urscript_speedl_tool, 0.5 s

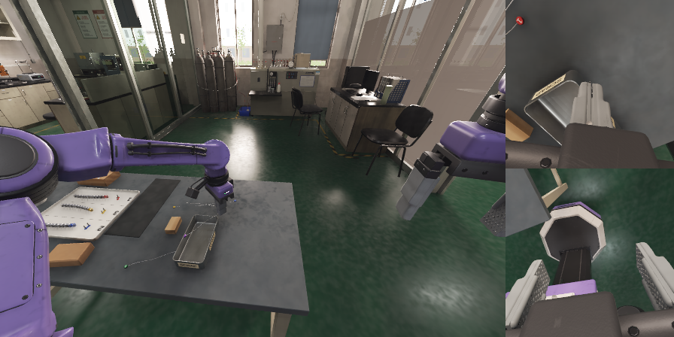R 273 190 175, 0 100 0, 96 0 -27, 94. L -104 444 431, 0 100 0, 64 0 -77, 0. Base. Camera 533, 0 54 84, 100 0 0

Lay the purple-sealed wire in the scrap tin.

speedl(in_tool([0.000, 0.000, 0.000, 0.00, 0.00, 0.00]), a=5) # right
rq_move(0) # right
speedl(in_tool([-0.052, -0.035, 0.006, -0.01, 0.00, -0.71]), a=5) # left
rq_move(248) # left
set_base([0.000, 0.000, 0.000])
